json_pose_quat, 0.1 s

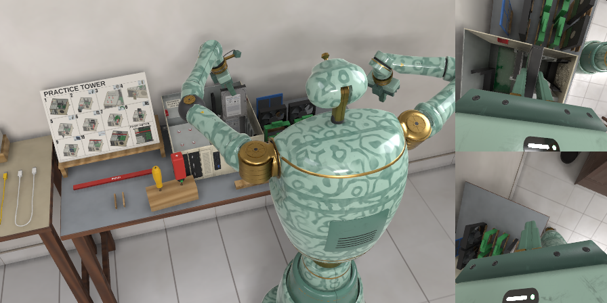R 387 -338 1080, 20 -27 -94, -82 -58 -1, 0. L 604 193 1076, 0 -34 -94, -100 0 0, 20. Base. Camera -878 482 2238, 70 -12 -70, -22 -97 -6
{"right": {"position": [0.387, -0.338, 1.080], "rotation": [0.075, 0.875, -0.453, 0.152], "gripper": 0.000}, "left": {"position": [0.604, 0.193, 1.076], "rotation": [0.123, 0.696, -0.696, 0.124], "gripper": 0.020}, "base": [0.000, 0.000, 0.000]}

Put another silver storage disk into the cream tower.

{"right": {"position": [0.386, -0.338, 1.080]}, "left": {"position": [0.604, 0.193, 1.073], "rotation": [0.123, 0.696, -0.696, 0.125], "gripper": 0.000}}
